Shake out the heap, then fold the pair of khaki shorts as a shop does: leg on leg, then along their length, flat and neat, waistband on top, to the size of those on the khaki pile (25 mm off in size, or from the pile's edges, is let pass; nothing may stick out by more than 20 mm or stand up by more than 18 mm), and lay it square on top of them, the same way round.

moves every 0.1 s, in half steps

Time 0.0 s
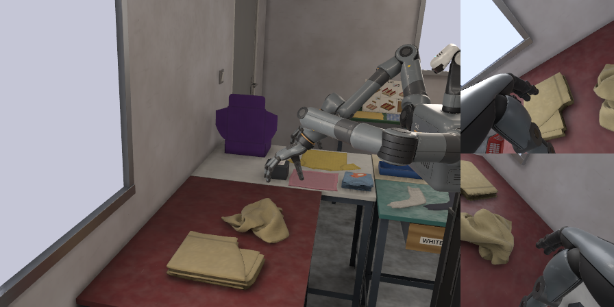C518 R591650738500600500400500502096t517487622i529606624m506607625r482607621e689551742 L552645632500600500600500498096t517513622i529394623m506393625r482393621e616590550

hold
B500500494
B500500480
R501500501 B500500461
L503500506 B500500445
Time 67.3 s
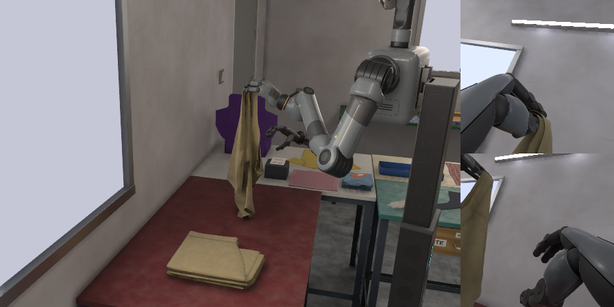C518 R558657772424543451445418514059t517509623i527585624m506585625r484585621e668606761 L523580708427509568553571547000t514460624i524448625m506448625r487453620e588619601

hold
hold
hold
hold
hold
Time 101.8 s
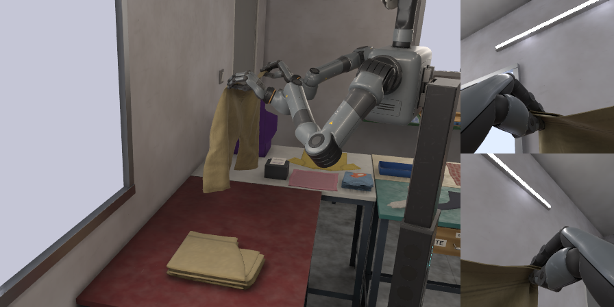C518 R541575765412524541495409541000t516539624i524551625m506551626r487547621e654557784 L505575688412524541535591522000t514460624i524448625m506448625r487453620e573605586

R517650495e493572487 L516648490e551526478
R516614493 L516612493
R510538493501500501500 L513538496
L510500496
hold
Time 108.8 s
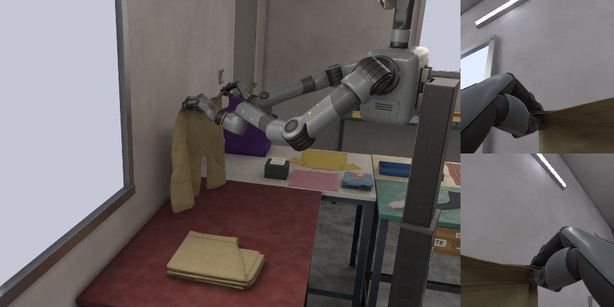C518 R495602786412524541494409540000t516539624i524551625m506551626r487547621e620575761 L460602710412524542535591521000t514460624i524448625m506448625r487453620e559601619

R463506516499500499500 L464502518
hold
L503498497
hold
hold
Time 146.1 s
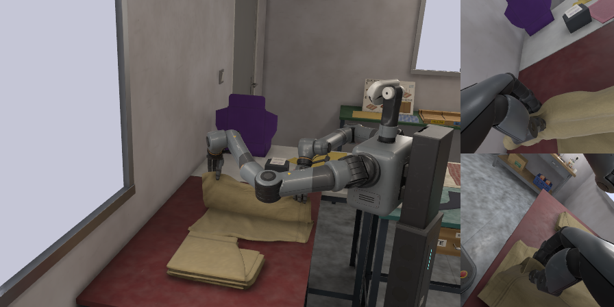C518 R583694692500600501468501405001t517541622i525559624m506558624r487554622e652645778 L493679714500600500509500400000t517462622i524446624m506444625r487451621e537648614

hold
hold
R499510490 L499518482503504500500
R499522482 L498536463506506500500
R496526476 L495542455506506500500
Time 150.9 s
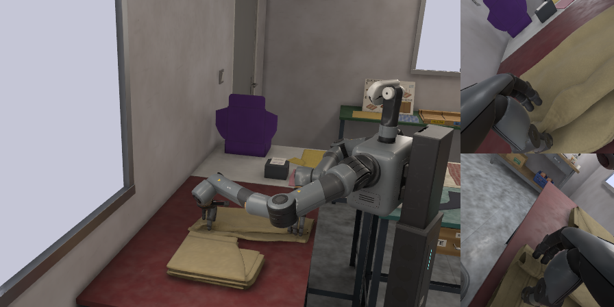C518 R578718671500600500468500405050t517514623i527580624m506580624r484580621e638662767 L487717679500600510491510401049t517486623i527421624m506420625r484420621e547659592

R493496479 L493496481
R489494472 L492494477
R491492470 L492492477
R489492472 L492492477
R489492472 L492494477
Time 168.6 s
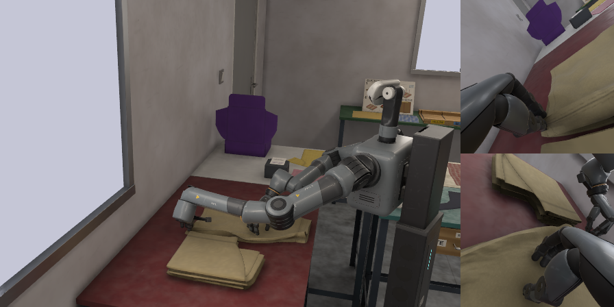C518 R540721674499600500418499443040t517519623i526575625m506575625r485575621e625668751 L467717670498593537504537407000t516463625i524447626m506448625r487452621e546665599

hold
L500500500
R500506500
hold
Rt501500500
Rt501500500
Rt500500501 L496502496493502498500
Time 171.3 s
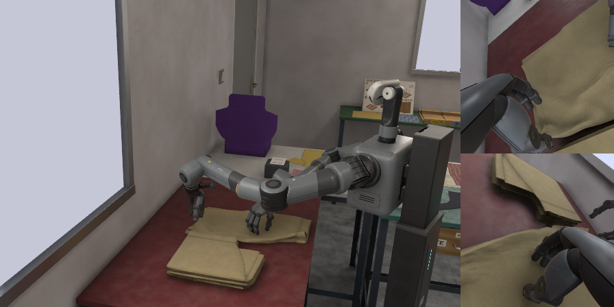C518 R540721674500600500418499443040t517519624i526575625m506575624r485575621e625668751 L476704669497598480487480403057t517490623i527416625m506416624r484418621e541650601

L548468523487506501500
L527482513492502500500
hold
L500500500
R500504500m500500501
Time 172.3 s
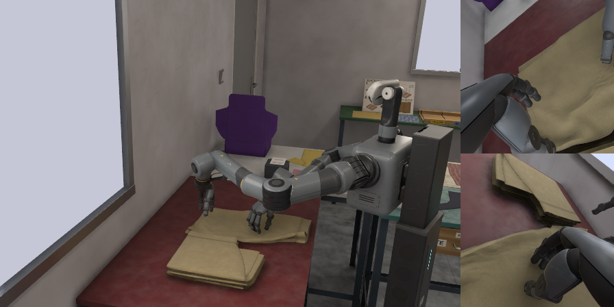C518 R541719674500600500418500443025t517526624i525567625m506567625r486567621e625667752 L485699671498597477494477403075t516499624i528407625m506407624r483407621e543647594

R510470502t501512497i499493498m500496498r501494500 L530494488508472500500i501493500
R510472502t502523492i499486496m500493497r501494500 L528496489508472500500
R513474502500496500500t500500499i500499500m500499500r500498500 L528498489508470500500e526466452
R531484501501486499500t500503499i500497500m500497500 L526500489507470502500
R551494498501476499500t499490504i500504502m500501502r500501500e519486526 L526502489506468503500
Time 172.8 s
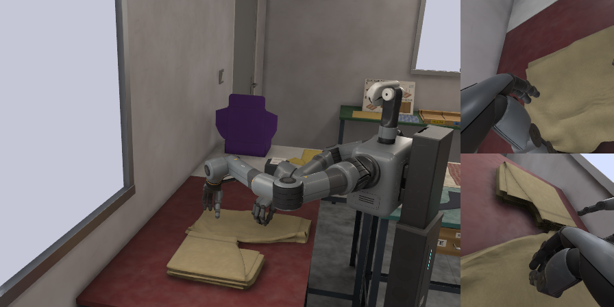C518 R545712675500600500420500439003t517539621i524557624m506560624r486559621e627665756 L492698668503599484521484404090t516506623i528400625m506400624r483400621e549640582

R558498497500472500500t500500501i500499500m500499500e524486527 L527500491507466504500
R558500497500470500500t501508498i500495498m500497499e522488526 L528502489507466504500
R557502495500470500500t500497501i500502500m500501500e518488524 L527504488506466503500
R555502494500470500500 L524502488507466502500
R558502494501472499500m500502501 L524502488508466503500
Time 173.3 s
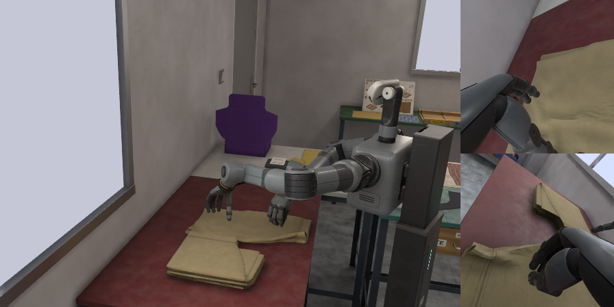C518 R561712674499600500440500420006t517537623i525558624m506559624r486560621e633662763 L499699665503600491552491415090t516506623i528400625m506400624r483400621e557627574

R558498494501472499500 L526502489507466504500
R558498497500470500500 L527504488506466503500
R557500495499470499500 L526504489506466503500
R557502495500472497500 L526504489507466504500
R551504498501474499500 L524502491506470503500
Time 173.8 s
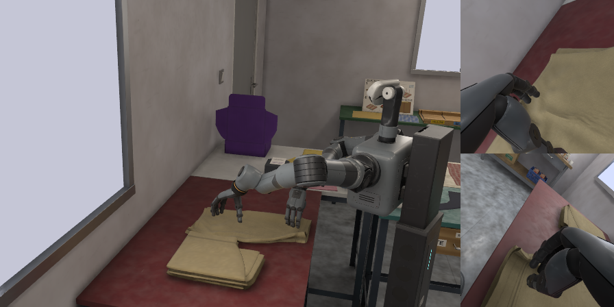C518 R577712672500600500464500407010t517534624i525560624m506560625r486560621e637659767 L506699662500600498577499436090t516506623i528400625m506400624r483400621e563616572

R531516498500484500500 L514500495504482501500
R510528499
R500534500
R500532500
R500518500 L500500500
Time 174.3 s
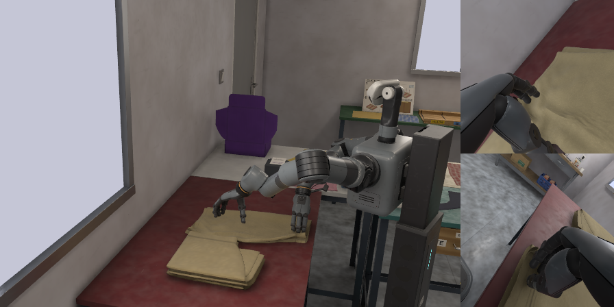C518 R581719672500600500471500404010t517534624i525560624m506560625r486560621e639662768 L508699661499600500581501442090t516506623i528400625m506400624r483400621e564613572

hold
hold
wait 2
R500502500
hold
R500504500
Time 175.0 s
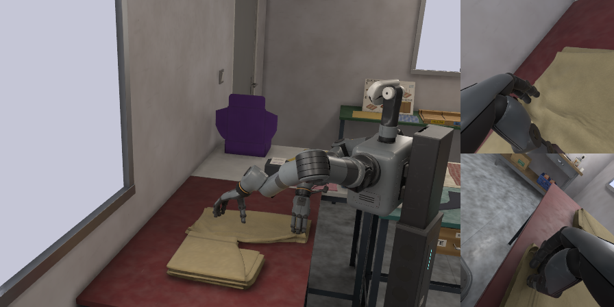C518 R581720672500600500471500404010t517534624i525560624m506560625r486560621e639662767 L508699661499600500581501442090t516506623i528400625m506400624r483400621e564613572

R500504500
R500504500
R500504500
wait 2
R500504500i500500501
Rt500496500i500503501m500504500r500503500
R500502497i500504501
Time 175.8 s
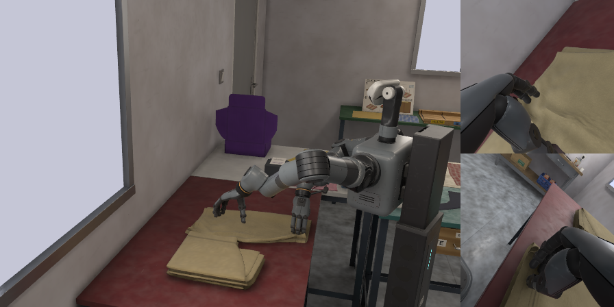C518 R581720672500600500471500404011t517533623i525560625m506561624r486561621e639663767 L508699661499600500581501442090t516506623i528400625m506400624r483400621e564613572

R500502494t499496500i500505500m500504500
R499504493t499493500i501508500m500506500r500504500
R499504493
R500502494t500491500i501510500m500509500r500505500
R499502496t500492500i501509500
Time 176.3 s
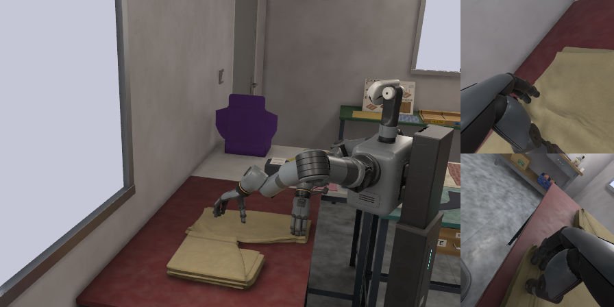C518 R581721670500600500471500404024t516527623i525567624m506567624r486566621e638663766 L508699661499600500581501442090t516506623i528400625m506400624r483400621e564613572

R497504494t500490500i501510500m500509501r500505500
R499502493t500490500i501509500m500508501r500505500
R499502493t500489500i501509500m500509500r500505500
R499504493t500489500i501509500m500509500r499506500
R499504493t500491500i501508500m500507500
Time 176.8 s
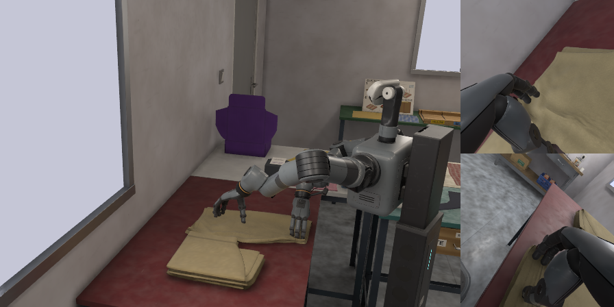C518 R580721669500600500471500404049t517514623i527579624m506580624r485575621e637663765 L508699661499600500581501442090t516506623i528400625m506400624r483400621e564613572

R499502493t500490500i501509500m500508500r499506499
R499502496
R499502496t500492500i501507500m500508501r499506500
R499504493
R499502493t500497500i500504500r500501500
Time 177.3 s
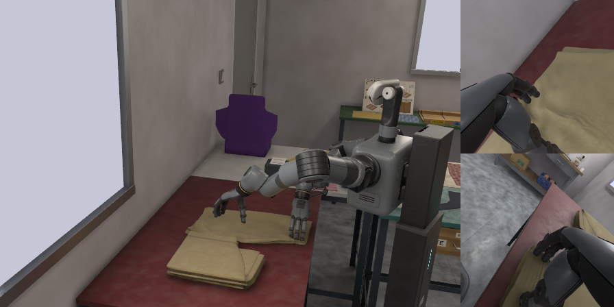C518 R580721667500600500471500404064t517506623i527587624m506586624r484582621e636664764 L508699661499600500581501442090t516506623i528400625m506400624r483400621e564613572

R499498493t500500501i500500501m500502500r500501500
R499496493t500500501i500501501r500504500
R499500493r499506500
R499502493t500497500i500504500m500503500r499507500
R499502493t500496500i500504500m500504501r499506500
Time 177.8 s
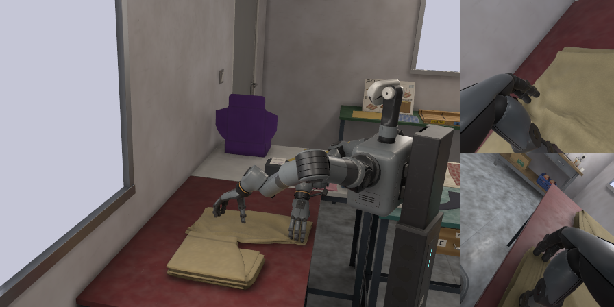C518 R579720665500600500471500404067t517505624i527589625m506588624r484588621e635664763 L508699661499600500581501442090t516506623i528400625m506400624r483400621e564613572

R499502493t500495500i500505500m500505501
hold
hold
Rt501500500m500501500r500498500
Rt500505500i500498500m500498499r500495500
Rt500511500i500494500m500495499
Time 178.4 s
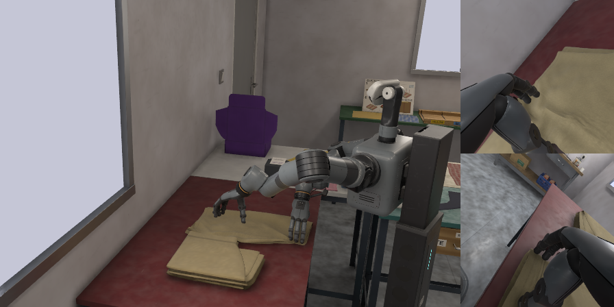C518 R579720665500600500471500404073t517503624i528592625m506592625r484589621e634664762 L508699661499600500581501442090t516506623i528400625m506400624r483400621e564613572

Rt501514500i500493500
Rt501511500i500494500m500495500r500497500
Ri500495500m500495500r500495500
R500498500m500495500r501494500
R500480500t500501500i500499500m500498500r500498500
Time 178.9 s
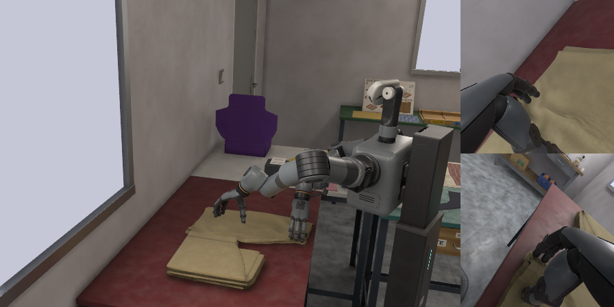C518 R579720665500600500471500404053t517514624i527583625m506584624r484582621e634664762 L508699661499600500581501442090t516506623i528400625m506400624r483400621e564613572

R500460500t500495500i500503500m500503500r500504500 L501500501
R500448500t500489500i501506500m500506501r499508500
R499444501500502500500t500495500i500500499m500500501r500502500
R487452518500512500500t500496500i500501500m500501500r500501500
R474464539500526500500m500499500
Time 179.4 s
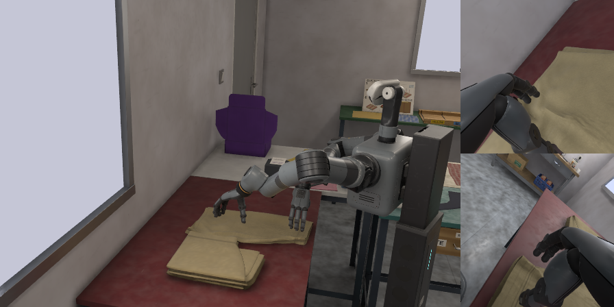C518 R578708666500600500467500406062t517507624i527586625m506586625r484586621e633659765 L508699661499600500581501442090t516506623i528400625m506400624r483400621e564613572

R467472552500534500500i500501500
R465474556500536500500
R465474556500536500500
R464472555500536500500
R465474553500536500500
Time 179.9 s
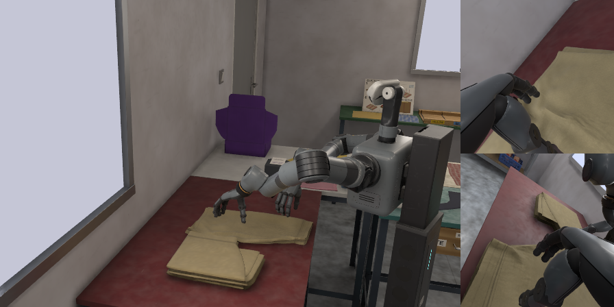C518 R568700681500600500438500422064t517506624i527587625m506587625r484587621e640656770 L508699661499600500581501442090t516506623i528400625m506400624r483400621e564613572

R466474555500536500500
R466472555500536500500
R465472553500536500500 L500500500
R465474553500536500500
R465474553500536500500
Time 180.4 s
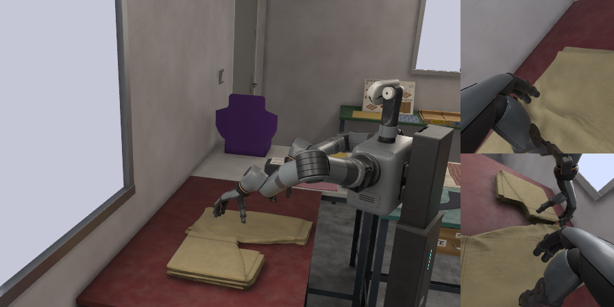C518 R558693696500600500415500448064t517506624i527587625m506587625r484587621e643654773 L508699661499600500581501442090t516506623i528400625m506400624r483400621e564613572

R465472553500534500500e499480504
R466472555500534500500
R465474556500536500500
R467474552500536500500
R477482534500524500500
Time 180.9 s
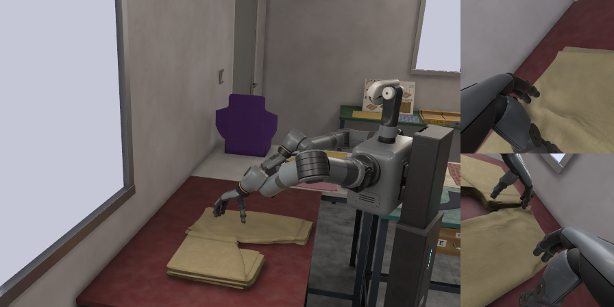C518 R550686710500600499403500476064t517506624i527587625m506587625r484587621e643650774 L508699661499600500581501442090t516506623i528400625m506400624r483400621e564613572

R493494513
hold
hold
R500500500
hold
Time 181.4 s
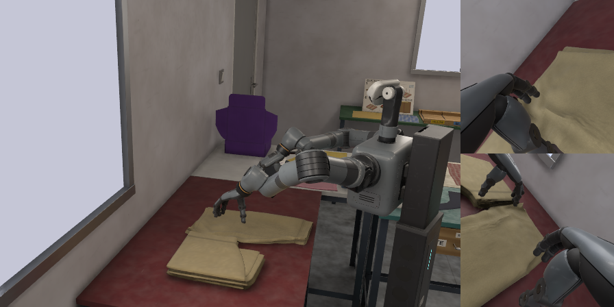C518 R548684713500600499401500483064t517506624i527587625m506587625r484587621e643650774 L508699661499600500581501442090t516506623i528400625m506400624r483400621e564613572

R497502500500502500500 L500500500500506500500t500495500i500504500m500505500r500503500
R493506498500504500500 L500502500500520500500t500489500i499509500m500511500r501509500
R489512500500508500500 L501502501500532500500t500488500i499511500m500512501r501511500
R486514500500510500500 L500502503500536500500t500498500i500501500m500501500r501507500
R486514500500510500500 L499502501500536500500t501488500i500506500m500504500r500505500
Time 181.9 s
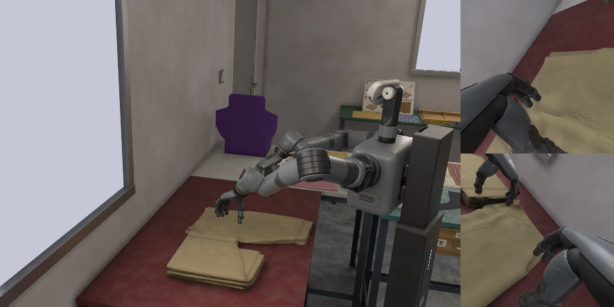C518 R545687712500600500401500489064t517506624i527587625m506587625r484587621e641651772 L508700662499600500565500424071t516496624i528409625m506409625r484411621e564612572

R486514500500508500500 L499502501500536500500t500498500i500503500m500502500r500502500
R486514500500508500500 L500502503500536500500i500503500r500502500
R486512500500510500500 L500504503500536500500i500501500m500501500
R486514500501510499500 L500504500500536500500
R486514500501508501500 L500502500500536500500
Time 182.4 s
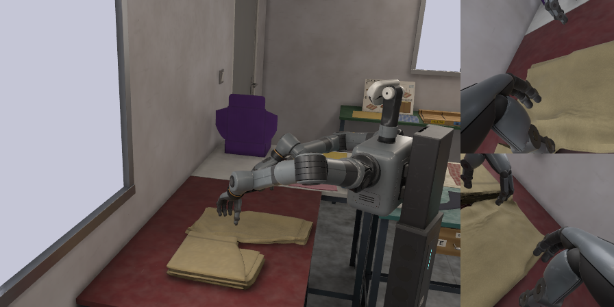C518 R541691712501600500400501498064t517506624i527587625m506587625r484587621e637653770 L508701662500600500536500407064t517494624i527413625m506413625r484413621e563615572

R487512498501508501500 L501502501499536501500
R487512501500510500500 L500502503499538501500
R486512500500510500500 L500502503499538499500
R486514500500508500500 L500502503499536499500
R486514500500508500500 L500504500500536500500
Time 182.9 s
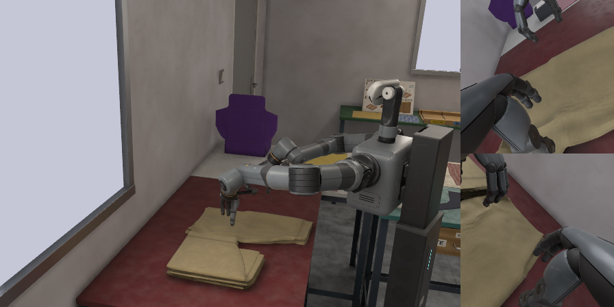C518 R537694712500600500400500506064t517506624i527587625m506587625r484587621e634655767 L508702663500600500502500400064t517494624i527413625m506413625r484413621e559624573

R487514501500510500500 L501502501500536500500
R487512501500510500500 L501502501500536500500
R486514500500508500500 L499502501500536500500
R486514500500508500500 L499504501500536500500
R486512500500510500500 L500504503500536500500
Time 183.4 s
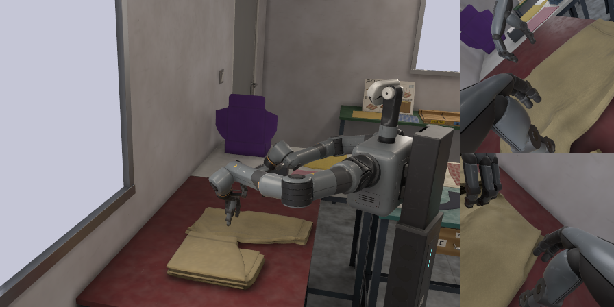C518 R533698713501600500401501515064t517506624i527587625m506587625r484587621e631656764 L508703663500600500467500406064t517494624i527413625m506413625r484413621e554635575

R489512500500508500500 L500502503499536501500
R492510500500506500500 L500504500499534501500
R493508498 L500504500500534500500
R494506500501504501500 L500504500500534500500e481516527
R494506500 L500504500500534500500
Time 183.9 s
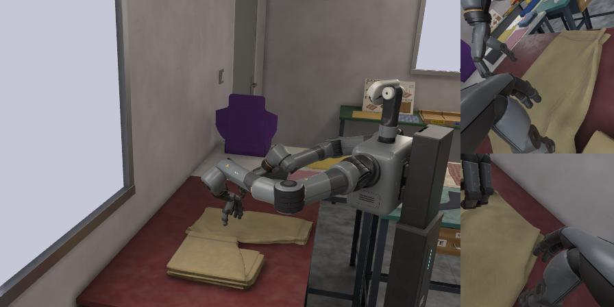C518 R531700712500600501402500520064t517506624i527587625m506587625r484587621e629658762 L508704663500600500438500422064t517494624i527413625m506413625r484413621e550643582

R493508498500502500500 L500502500500532500500
R493508498500504500500 L500504500497532500500
R493506498 L499504499497534500500
R494506500500504500500 L499504499500534500500
R494506500 L500504500500534500500
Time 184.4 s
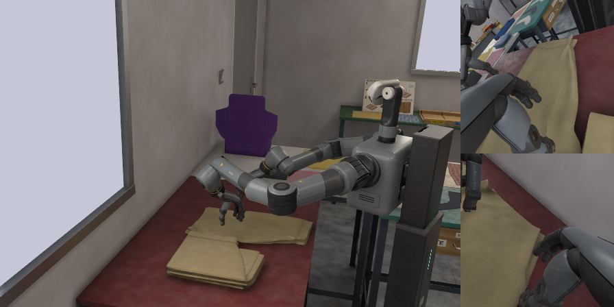C518 R529702712500600501403500523064t517506624i527587625m506587625r484587621e628658760 L508705663500600500416500446064t517494624i527413625m506413625r484413621e546648589

R494508500500504500500 L501504501500534500500
R494508500 L501504501500534500500
R493506498500502500500 L500504500499534501500
R493506498499504501500 L500504500499534501500
R494506500 L500504500500532500500
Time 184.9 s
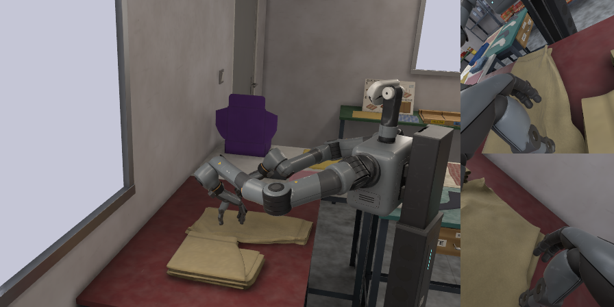C518 R527704712500600500403500526064t517506624i527587625m506587625r484587621e626659758 L508706663500600500403500476064t517494624i527413625m506413625r484413621e543651596

R494508500500504500500 L500504500500534500500
R493506498 L500504500500534500500e491498522
R493506498500502500500 L500504500500534500500e490488521
R494506500500504500500 L500504500499534501500e490486521
R494508500 L501504501499534501500e490482521
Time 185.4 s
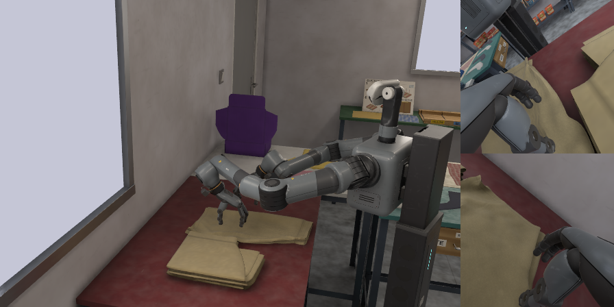C518 R525706712500600500404500529064t517506624i527587625m506587625r484587621e625660756 L508707663500600500400500509064t517494624i527413625m506413625r484413621e540650603

R494508500500504500500 L503502500500534500500e491480517
R493508498 L501502499500534500500e491480517
R494512497500502500500 L500510500500528500500e494484514
R497526500 L500526500500514500500e494492514
R500540500 L500540500e498496507
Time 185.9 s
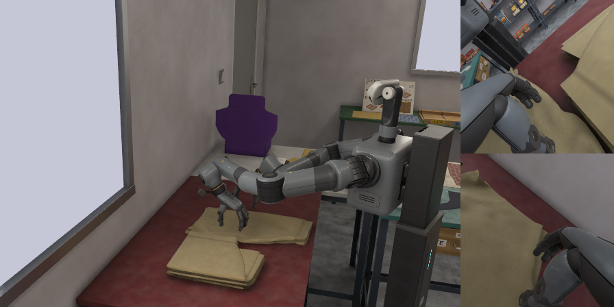C518 R524711712500600500405500531064t517506624i527587625m506587625r484587621e624662754 L508712663500600500405500531064t517494624i527413625m506413625r484413621e538646607

R500544500 L500544500
R500538500e501510496 L500536500
R501520501 L501520499
R501504501
hold
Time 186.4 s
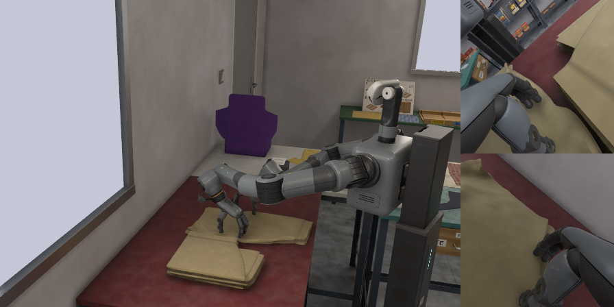C518 R524718712500600500405500531064t517506624i527587625m506587625r484587621e625664754 L508718663500600500405500531064t517494624i527413625m506413625r484413621e538648608

hold
L500500500
hold
R499506496 L501508504
R497516491 L501514507
R499518493 L501514504
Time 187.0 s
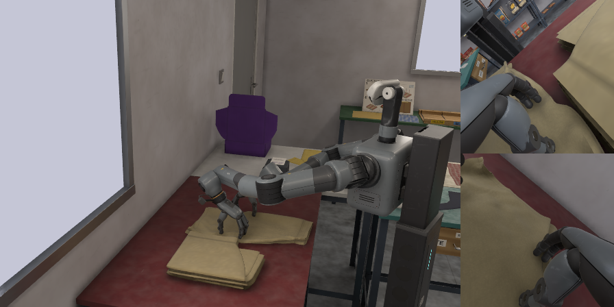C518 R524720711500600500405500531064t517506624i527587625m506587625r484587621e624665753 L508720664500600500405500531064t517494624i527413625m506413625r484413621e538648609

R500512497 L501510501
R499506499 L501508501
R500506500 L501506501
R500508500 L500506500
R500508500m500501499 Li500499499
Rt500501499
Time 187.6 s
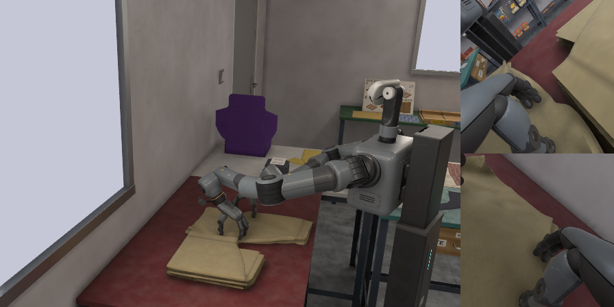C518 R524721710500600500405500531064t517506624i527587625m506587624r484587621e624666752 L508721664500600500405500531064t517494624i527414625m506413624r484413621e538649610

R500508500 L500508500
R500510500 Lt500499500
Lm500500501
R500508500 Lt501499500
Rm500500501 Li500499501
R500510500t500501501
Rt500505501i500498501m500499501r500498500 Lt500497500i500503501m500501501r500501500
Rt500507500i499494500m500495500r500495500 Lt500495500i499506500m500505500r500504500
Rt500506500i500495500 L499508501t500495500i499509500r500504500
